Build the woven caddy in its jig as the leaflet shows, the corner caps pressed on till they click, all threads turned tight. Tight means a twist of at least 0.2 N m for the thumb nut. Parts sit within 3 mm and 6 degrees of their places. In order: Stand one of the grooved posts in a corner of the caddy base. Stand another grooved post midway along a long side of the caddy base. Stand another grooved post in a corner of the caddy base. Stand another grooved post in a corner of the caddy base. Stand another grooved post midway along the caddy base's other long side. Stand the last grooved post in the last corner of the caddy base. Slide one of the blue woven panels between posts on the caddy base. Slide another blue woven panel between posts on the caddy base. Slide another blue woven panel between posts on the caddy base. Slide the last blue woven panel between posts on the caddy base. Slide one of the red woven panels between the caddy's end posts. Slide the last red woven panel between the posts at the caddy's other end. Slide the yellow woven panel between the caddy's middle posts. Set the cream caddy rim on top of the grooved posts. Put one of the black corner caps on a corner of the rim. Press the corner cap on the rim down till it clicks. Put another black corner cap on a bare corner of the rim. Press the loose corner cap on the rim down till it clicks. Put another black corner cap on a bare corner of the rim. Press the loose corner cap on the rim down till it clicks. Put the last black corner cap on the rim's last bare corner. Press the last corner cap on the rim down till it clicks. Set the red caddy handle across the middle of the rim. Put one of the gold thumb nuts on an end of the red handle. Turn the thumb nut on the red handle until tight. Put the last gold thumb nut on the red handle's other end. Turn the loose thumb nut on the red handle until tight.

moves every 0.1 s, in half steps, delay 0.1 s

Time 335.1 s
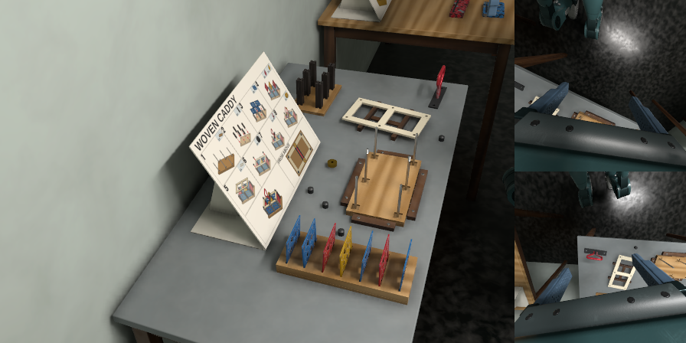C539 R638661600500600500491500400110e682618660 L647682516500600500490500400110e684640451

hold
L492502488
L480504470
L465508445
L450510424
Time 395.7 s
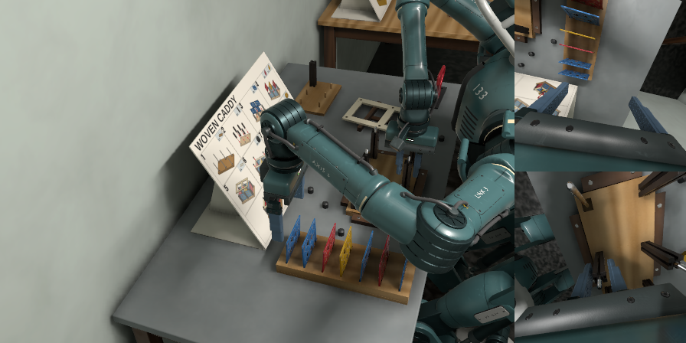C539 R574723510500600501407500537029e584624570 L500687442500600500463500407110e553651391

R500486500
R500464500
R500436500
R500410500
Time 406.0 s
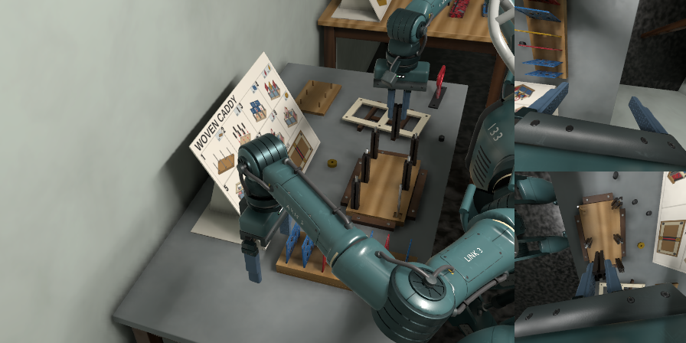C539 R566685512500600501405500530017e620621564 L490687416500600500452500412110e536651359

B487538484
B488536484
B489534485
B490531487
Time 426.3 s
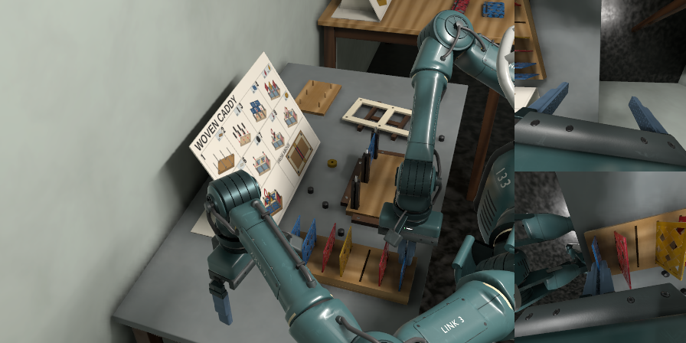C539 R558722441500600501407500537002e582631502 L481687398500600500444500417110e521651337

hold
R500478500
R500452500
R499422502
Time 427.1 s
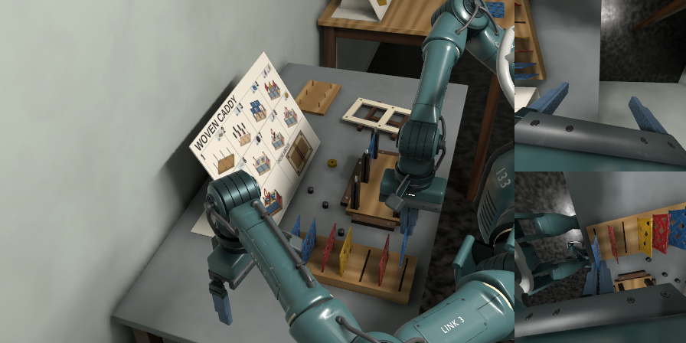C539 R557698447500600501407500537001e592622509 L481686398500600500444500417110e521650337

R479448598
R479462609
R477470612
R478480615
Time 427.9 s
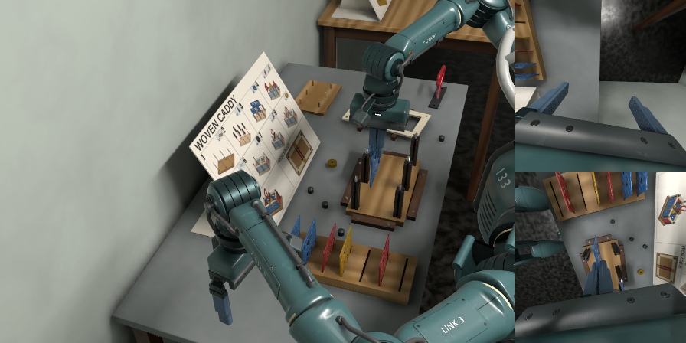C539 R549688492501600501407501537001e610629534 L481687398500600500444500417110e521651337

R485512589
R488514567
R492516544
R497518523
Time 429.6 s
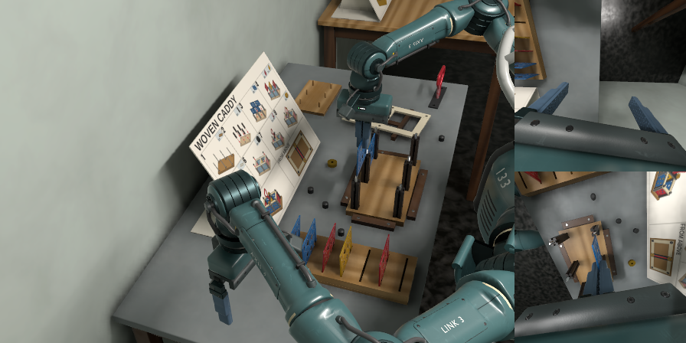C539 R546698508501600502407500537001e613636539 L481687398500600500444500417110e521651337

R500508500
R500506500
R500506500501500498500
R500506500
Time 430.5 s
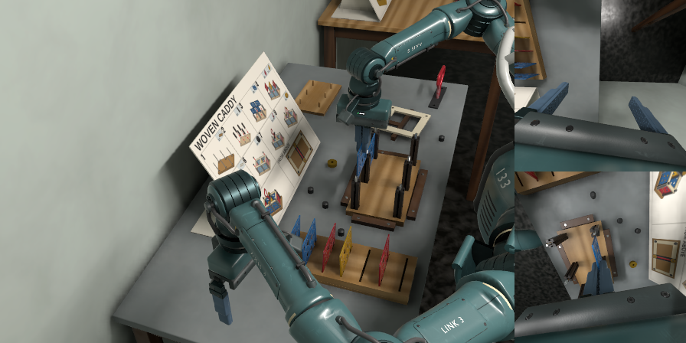C539 R546701508502600502407501537001e612636539 L481687398500600500444500417110e521651337

R499544502
R501564503
R500568500
R500562500
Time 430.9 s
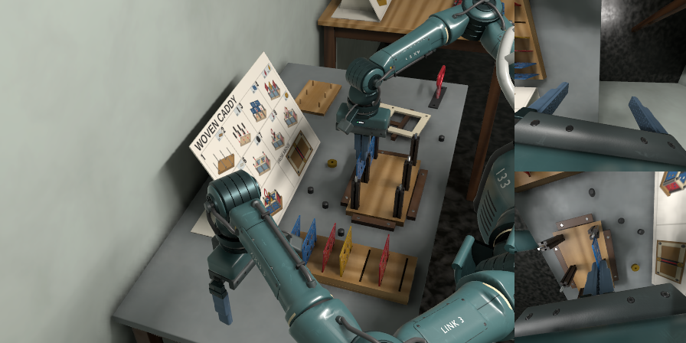C539 R546709508502600502407501537001e611640540 L481687398500600500444500417110e521651337

R500548500
R502530501
R502520501
R500510500
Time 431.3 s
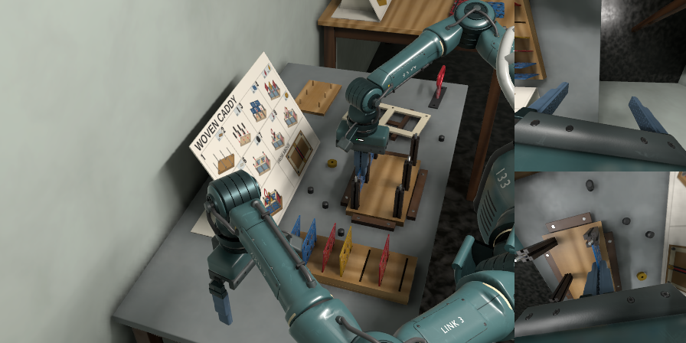C539 R546719508502600502407501537001e609645542 L481687398500600500444500417110e521651337

hold
hold
R500506500500500500517
hold
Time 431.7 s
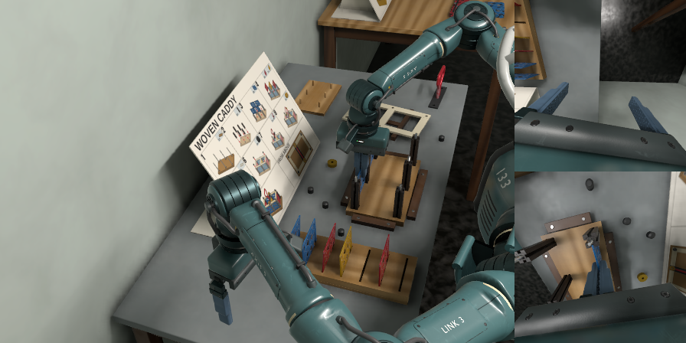C539 R546720508501600502407501537001e609645542 L481687398500600500444500417110e521651337

hold
hold
hold
hold
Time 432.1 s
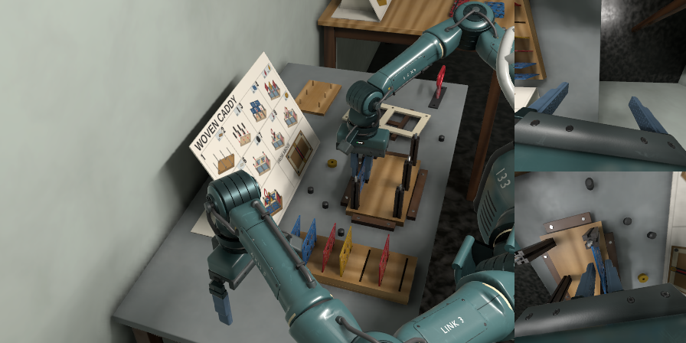C539 R546721508501600502407501537018e609645542 L481687398500600500444500417110e521651337

R500488500e502488496
R500468500
R498442499
R498418499
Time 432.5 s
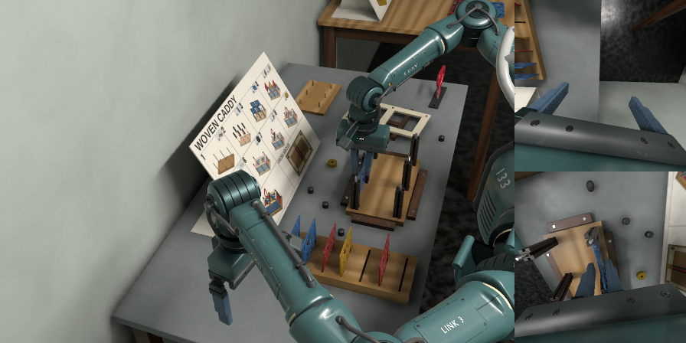C539 R546716508501600502407500537018e610643541 L481687398500600500444500417110e521651337

R492418488
R479438467
R463470445
R449496427e435488450
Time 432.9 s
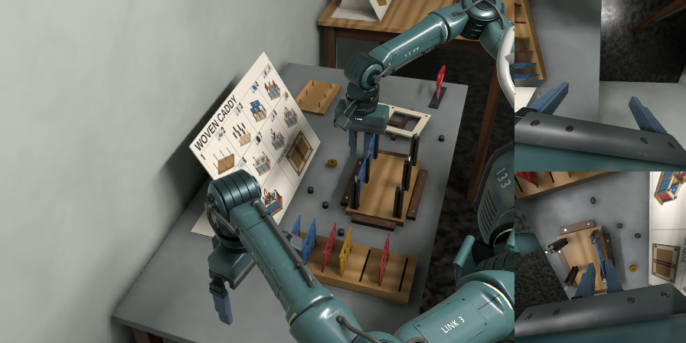C539 R543702504501600502407500537018e610638539 L481687398500600500444500417110e521651337

R440512417
R437516414
R438518412
R440516413499500502500
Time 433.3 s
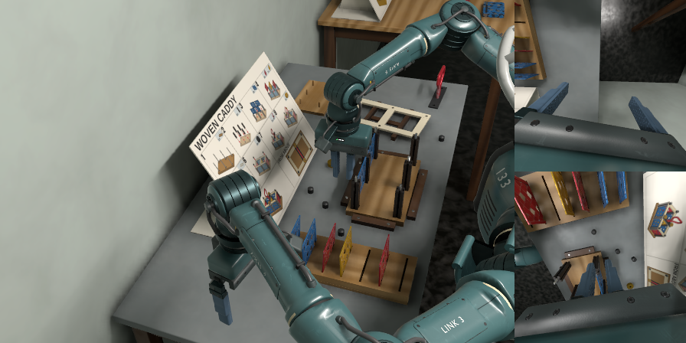C539 R529704484502600502407501537018e591638523 L481687398500600500444500417110e521651337

R440516413
R439516415
R444516423499500502500
R452512435
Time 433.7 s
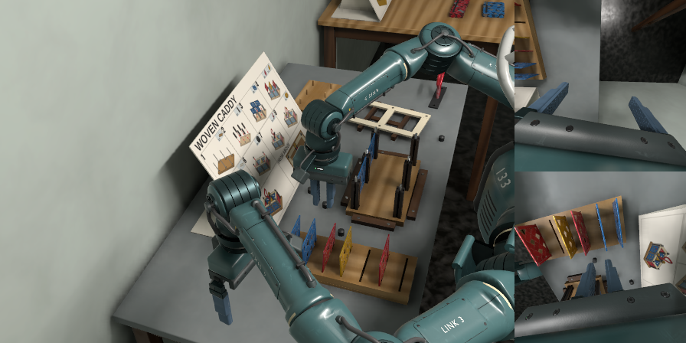C539 R519707469501600502407501537018e581641511 L481687398500600500444500417110e521651337

R464514452
R479520469
R489522484
R495518496
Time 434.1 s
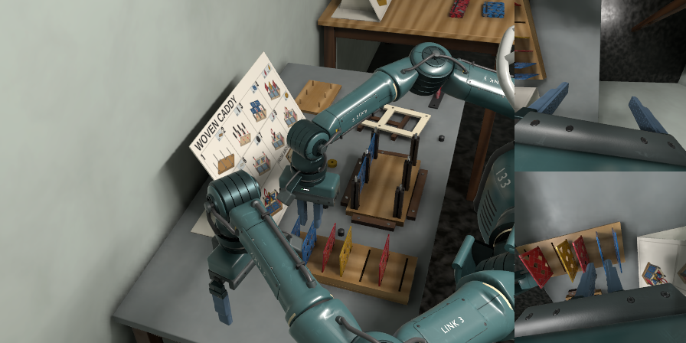C539 R512711459501600502407500537018e574647499 L481687398500600500444500417110e521651337

R498512499
hold
R500502500
hold
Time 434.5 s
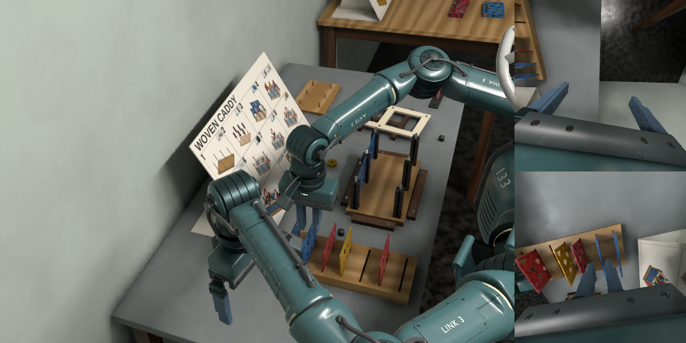C539 R512713459501600502407500537018e574648499 L481687398500600500444500417110e521651337

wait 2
R501516503e501502503
R500532504e497508501
R501538503
R500534500
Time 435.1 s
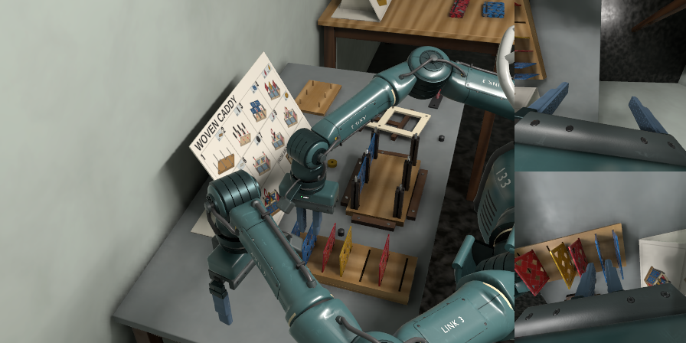C539 R512716460501600502407500537018e574648499 L481687398500600500444500417110e521651337

R500524500
R500516500
R500508500499500502500
hold
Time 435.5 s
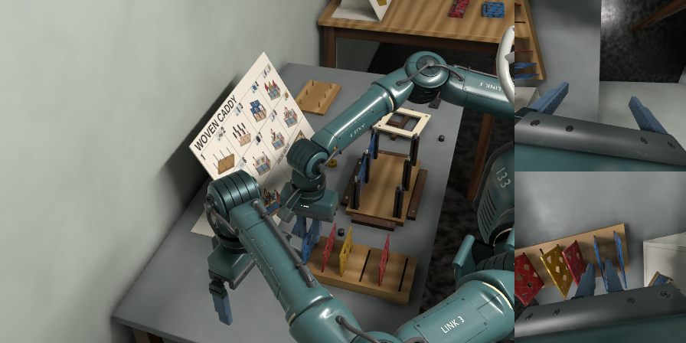C539 R512722460501600502407500537018e573651500 L481687398500600500444500417110e521650337

hold
hold
R500500500500500500481
hold
hold
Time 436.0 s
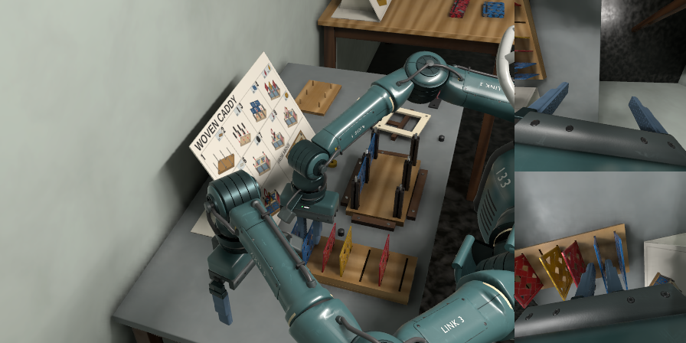C539 R512722460500600501407499537017e573651500 L481687398500600500444500417110e521650337

hold
hold
hold
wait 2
R500478500
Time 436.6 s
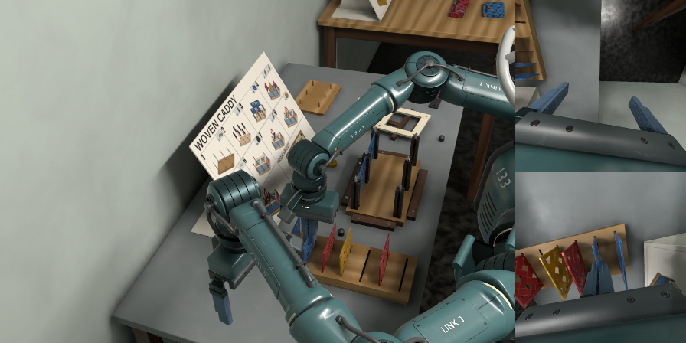C539 R512722460500600501407499537001e573651500 L481687398500600500444500417110e521650337

R500454500
R500422500
R505406504
R522402519
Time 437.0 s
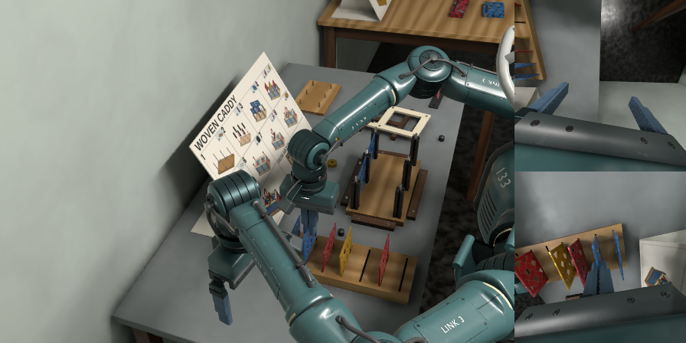C539 R512711460500600501407499537001e575644500 L481687398500600500444500417110e521650337

R543412536
R564432554
R578452567e565456581
R584464573499498497500e573462582
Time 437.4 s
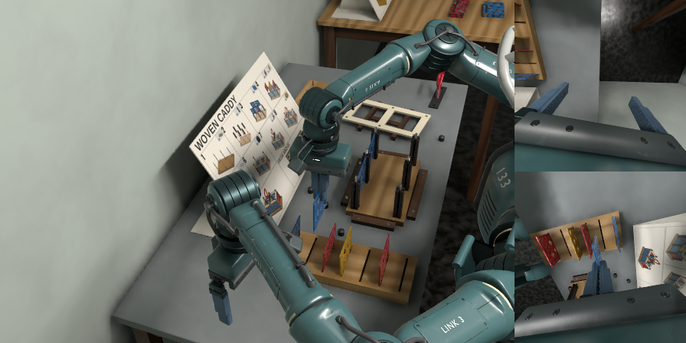C539 R520695466499600501407499537001e582636508 L481687398500600500444500417110e521650337

R585466574
R585472574
R585478576
R586486579
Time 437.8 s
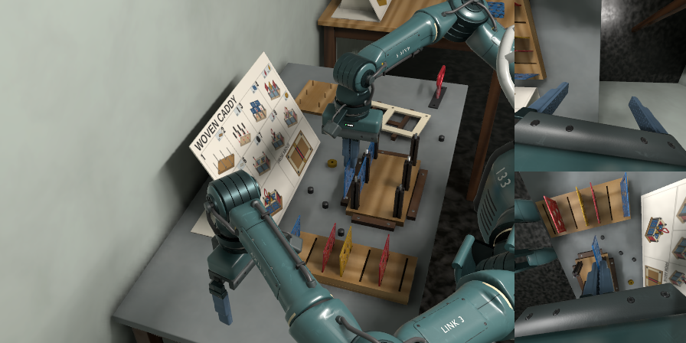C539 R537688482500600501407499537001e598630525 L481687398500600500444500417110e521650337

R585492581e595502563
R585502581e597510558
R584506582e599518554
R581512583e599526548
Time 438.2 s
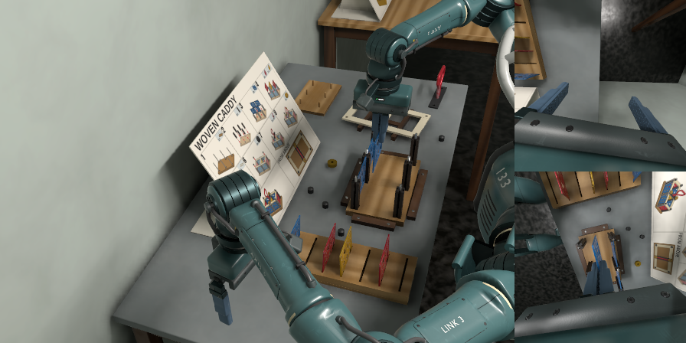C539 R557686500500600501407500537001e623632542 L481687398500600500444500417110e521651337

R580512581
R574512571
R562510562
R546514549
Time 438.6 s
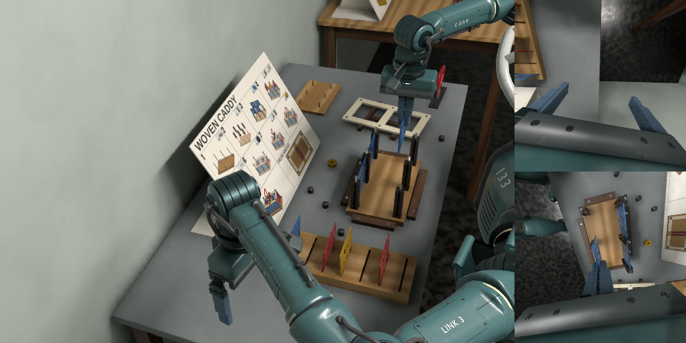C539 R571688514500600500407500537001e638637548 L481687398500600500444500417110e521651337

R529518532
R515518515
R507516505
R502510501
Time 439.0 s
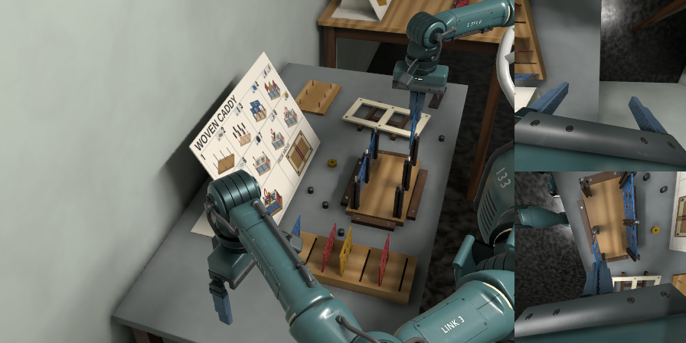C539 R578692522501600501407500537001e647643550 L481687398500600500444500417110e521651337

R500506500
hold
hold
hold
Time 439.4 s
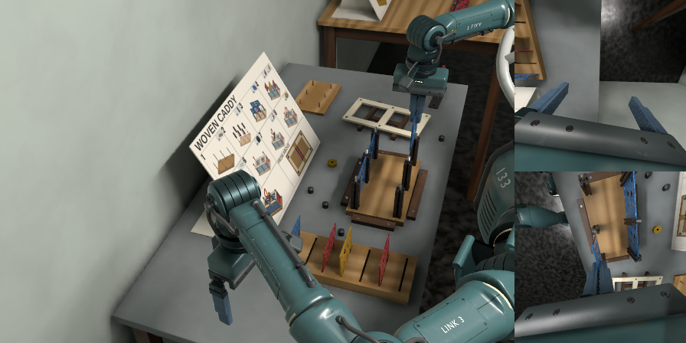C539 R579693522501600501407500537001e647643550 L481687398500600500444500417110e521651337

R500506500
R500514500500502500500
R500522500
R500524500
R500522500e500500500
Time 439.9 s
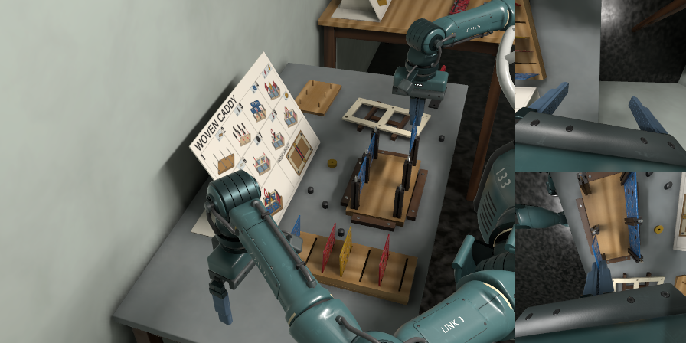C539 R578696522501600501407500537001e647644551 L481687398500600500444500417110e521651337

R500518500
R498512499
R500508500
R500506500
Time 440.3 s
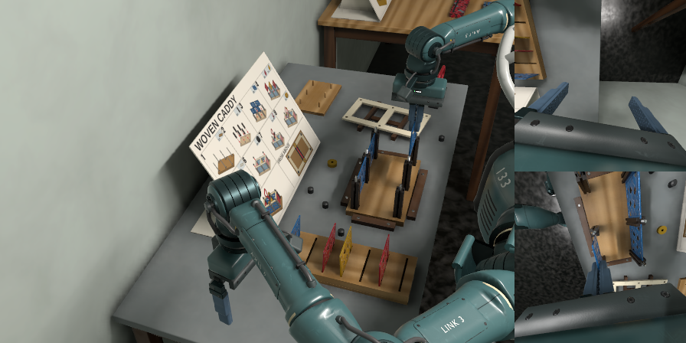C539 R578699522501600501407500537001e647644551 L481687398500600500444500417110e521650337

R500506500
R500506500
R500506500
hold
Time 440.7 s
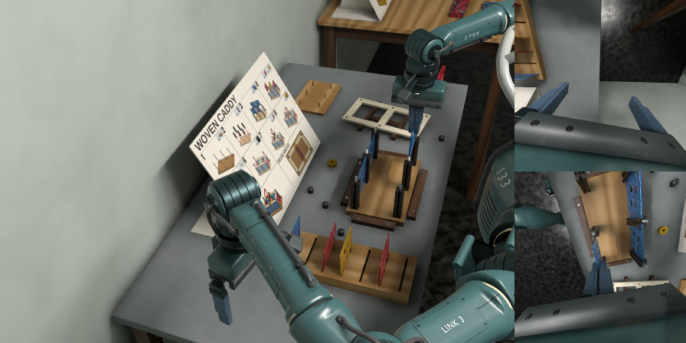C539 R579701522501600501407501537001e647645551 L481687398500600500444500417110e521650337

hold
R500500500
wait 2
R500520500
R500544500
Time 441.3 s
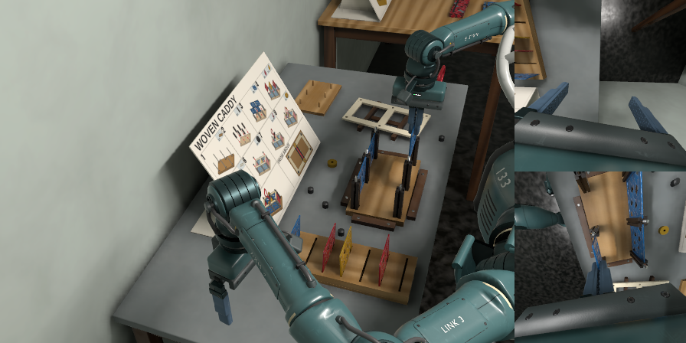C539 R578701522501600501407500537001e647645551 L481687398500600500444500417110e521650337

R500564500
R500568500
R500560500
R499548502
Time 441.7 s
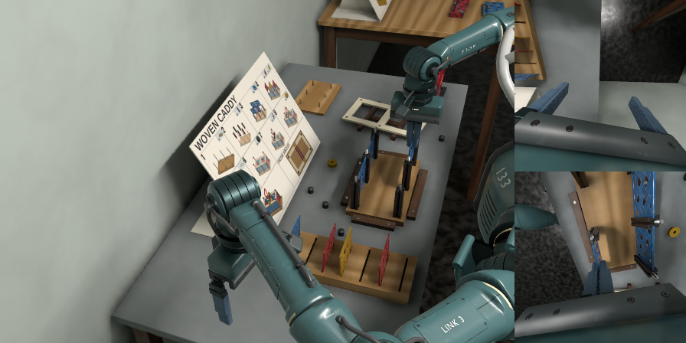C539 R579714522501600501407501537001e646650553 L481687398500600500444500417110e521650337

R500532500
R500520500
R500510500
hold
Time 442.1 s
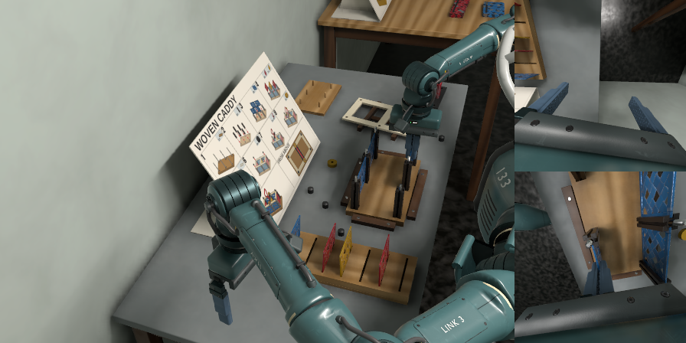C539 R579720522501600501407500537001e645652553 L481687398500600500444500417110e521650337

hold
R500504500500500500517
hold
hold
